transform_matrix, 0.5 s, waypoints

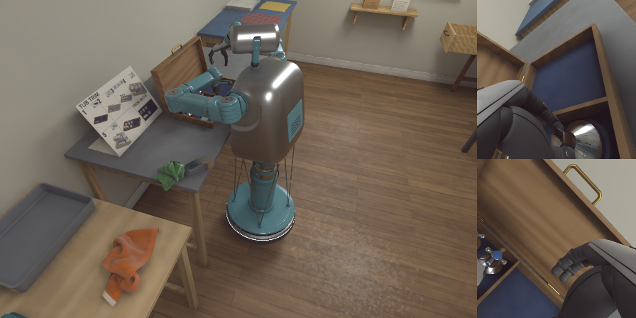R 460 -240 1043, 0 0 -100, 98 21 0, 70, tips 15 4 124, 24 89 125, 6 90 125. L 414 -132 886, 0 0 -100, -64 77 0, 12, tips 13 -27 125, 15 -63 125, 7 -45 63. Base. Camera -455 1108 1824, 36 -62 -69, -86 -51 1
right matrix: -0.206 0.979 0.005 0.460 0.979 0.206 -0.003 -0.240 -0.004 0.004 -1.000 1.043; gripper: 0.070; thumb: 0.015 0.004 0.124; index: 0.024 0.089 0.125; middle: 0.006 0.090 0.125
left matrix: -0.770 -0.638 0.002 0.414 -0.638 0.770 -0.002 -0.132 0.000 -0.003 -1.000 0.886; gripper: 0.012; thumb: 0.013 -0.027 0.125; index: 0.015 -0.063 0.125; middle: 0.007 -0.045 0.063
base: 0.000 0.000 0.000

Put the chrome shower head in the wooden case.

right matrix: -0.206 0.979 0.005 0.460 0.979 0.206 -0.002 -0.240 -0.003 0.005 -1.000 1.043; thumb: 0.015 0.005 0.124
left matrix: -0.771 -0.637 0.001 0.413 -0.637 0.771 -0.001 -0.133 0.000 -0.002 -1.000 0.885; gripper: 0.021; thumb: 0.015 -0.021 0.124; index: 0.015 -0.071 0.125; middle: 0.007 -0.044 0.070
